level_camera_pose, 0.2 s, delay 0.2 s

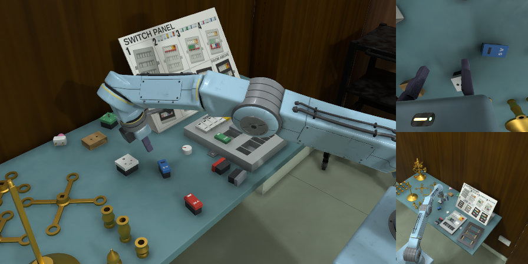R -136 597 801, 24 95 19, 63 -1 -77, 68. Camera 1475, 0 57 82, 100 0 0
R466649450524595519563499423068

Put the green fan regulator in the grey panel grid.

R466648464518583553595500468068
